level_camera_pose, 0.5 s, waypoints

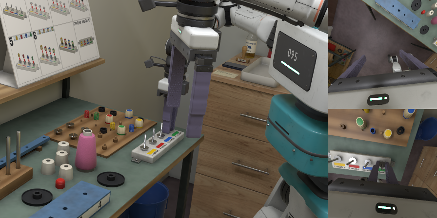R 85 660 1569, 0 100 0, 44 0 90, 22. L 72 354 908, 0 100 0, -23 0 97, 128. Camera 696, 4 36 93, 99 -11 0
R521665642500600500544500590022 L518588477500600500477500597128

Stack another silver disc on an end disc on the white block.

R521662642500600500543500590034
